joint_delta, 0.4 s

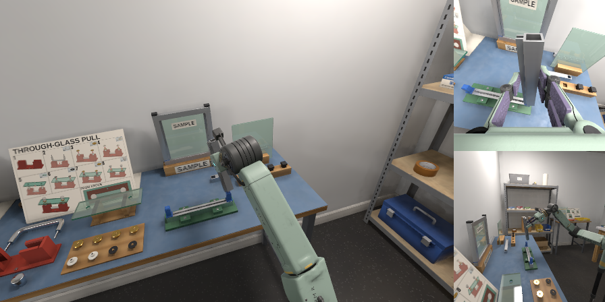R joints 93 84 -50 100 -100 75 -1, 711 -402 231, 82 -11 -56, -3 -99 14, 33. Torso joints 592. Base. Camera 170 -187 616, 78 -35 -52, -45 -89 -8

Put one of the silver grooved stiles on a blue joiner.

R538424499573423433608467 B500500500
